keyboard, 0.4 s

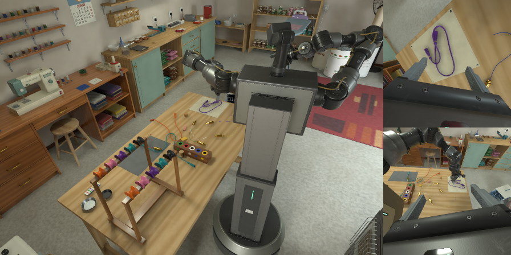R 437 545 1299, -71 50 50, 42 -27 86, 110. L 154 949 1645, -2 94 35, 22 35 -91, 93. Base. Camera 1112, -3 61 79, 100 5 0

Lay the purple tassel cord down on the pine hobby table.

esc
